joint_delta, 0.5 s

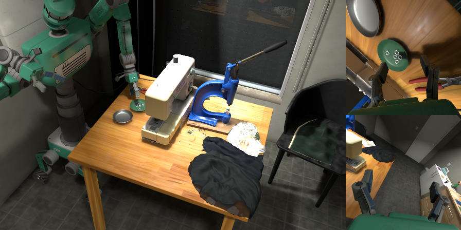R joints 158 91 77 137 80 76 26, 389 -426 473, 95 6 -32, 17 -94 31, 116. L joints 142 -10 15 134 -20 19 93, 403 129 51, 34 -25 -91, -74 53 -42, 74. Torso joints 224. Base. Camera 1194 -1172 1232, -29 69 -66, 91 42 5

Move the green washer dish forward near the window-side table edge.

R500500500501500500500500 L449467481485500547507446
